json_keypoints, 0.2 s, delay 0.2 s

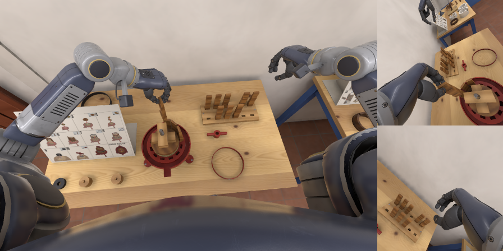R 467 -342 408, 17 4 -98, 96 20 17, 16, tips 15 31 124, 24 63 125, 6 62 125, -10 40 66, -22 39 59. L 421 64 369, 1 -1 -100, -36 93 -2, 5, tips 15 -37 124, 24 -56 125, 6 -57 125, -10 -42 56, -22 -41 51. Base. Head -5 65. Camera 94 -6 845, 42 -4 -91, -9 -100 0
{"right": {"points": [446.6, -346.4, 526.1, 449.5, -345.3, 404.8, 484.3, -338.0, 411.0], "thumb": [15.0, 31.4, 124.0], "index": [24.1, 62.5, 125.4], "middle": [6.4, 62.5, 125.2], "ring": [-9.8, 40.4, 66.0], "little": [-21.7, 39.4, 59.1]}, "left": {"points": [419.4, 65.1, 488.5, 416.5, 75.1, 368.4, 425.4, 52.0, 368.8], "thumb": [15.1, -36.9, 124.0], "index": [23.8, -56.3, 125.2], "middle": [6.2, -57.0, 124.9], "ring": [-10.1, -42.2, 56.1], "little": [-21.8, -41.4, 51.3]}, "base": [0.0, 0.0, 0.000], "head": [-0.089, 1.135]}

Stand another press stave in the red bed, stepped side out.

{"right": {"points": [446.7, -346.1, 526.2, 449.5, -345.0, 404.9, 484.5, -337.7, 411.2], "thumb": [15.2, 31.9, 124.1], "index": [24.1, 62.1, 125.4], "middle": [6.4, 62.6, 125.2], "ring": [-9.8, 40.4, 66.1], "little": [-21.3, 39.5, 58.3]}, "left": {"points": [387.5, 153.7, 496.4, 388.7, 160.2, 376.2, 386.1, 140.4, 376.8], "thumb": [17.1, -56.4, 116.4], "index": [21.8, -46.5, 121.5], "middle": [5.6, -48.4, 121.0], "ring": [-10.6, -41.7, 56.5], "little": [-21.1, -40.6, 52.1]}}
